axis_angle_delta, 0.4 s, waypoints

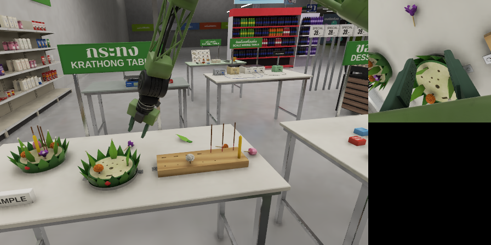R 1005 95 130, 47 4 -88, -79 -42 -44, 49. Base. Camera 327 597 490, 60 -71 -36, -77 -63 -3

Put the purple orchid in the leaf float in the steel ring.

position: 7.4 -4.8 -2.3; rotation: 0.78 0.61 -0.17 26.5
base: 0.0 0.0 0.0
